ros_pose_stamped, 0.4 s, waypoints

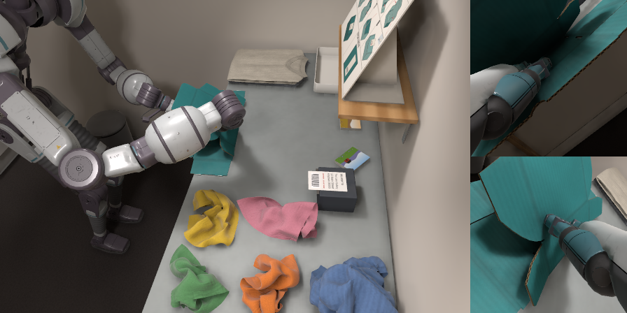R 766 -69 838, 18 -12 -98, -31 94 -17, 35, tips 72 128 92, 30 178 119, 6 189 126. L 574 98 746, 35 13 -93, -94 7 -35, 34, tips 70 -129 92, 37 -178 119, 6 -189 126. Base. Camera 1023 -957 1728, -19 68 -71, 98 21 -7
right_pose: {position: {x: 0.7660, y: -0.0692, z: 0.8377}, orientation: {x: -0.163, y: 0.981, z: -0.073, w: 0.078}}
right_gripper: {position: 0.0348}
right_thumb: {thumb_x: 0.0721, thumb_y: 0.1282, thumb_z: 0.0917}
right_index: {index_x: 0.0301, index_y: 0.1775, index_z: 0.1190}
right_middle: {middle_x: 0.0064, middle_y: 0.1893, middle_z: 0.1259}
left_pose: {position: {x: 0.5738, y: 0.0978, z: 0.7458}, orientation: {x: -0.677, y: 0.711, z: -0.078, w: 0.174}}
left_gripper: {position: 0.0338}
left_thumb: {thumb_x: 0.0702, thumb_y: -0.1290, thumb_z: 0.0916}
left_index: {index_x: 0.0375, index_y: -0.1776, index_z: 0.1192}
left_middle: {middle_x: 0.0060, middle_y: -0.1888, middle_z: 0.1264}
base: {forward: 0.0000, left: 0.0000, turn_left: 0.000}

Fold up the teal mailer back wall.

right_pose: {position: {x: 0.7648, y: -0.0677, z: 0.8307}, orientation: {x: -0.184, y: 0.975, z: -0.090, w: 0.085}}
right_gripper: {position: 0.0360}
right_thumb: {thumb_x: 0.0737, thumb_y: 0.1275, thumb_z: 0.0917}
right_index: {index_x: 0.0476, index_y: 0.1780, index_z: 0.1171}
right_middle: {middle_x: 0.0063, middle_y: 0.1892, middle_z: 0.1260}
left_pose: {position: {x: 0.5725, y: 0.1001, z: 0.7303}, orientation: {x: -0.679, y: 0.718, z: -0.037, w: 0.149}}
left_gripper: {position: 0.0196}
left_thumb: {thumb_x: 0.0736, thumb_y: -0.1279, thumb_z: 0.0916}
left_index: {index_x: 0.0406, index_y: -0.1586, index_z: 0.1358}
left_middle: {middle_x: 0.0070, middle_y: -0.1870, middle_z: 0.1283}
base: {forward: 0.0001, left: 0.0000, turn_left: 0.000}
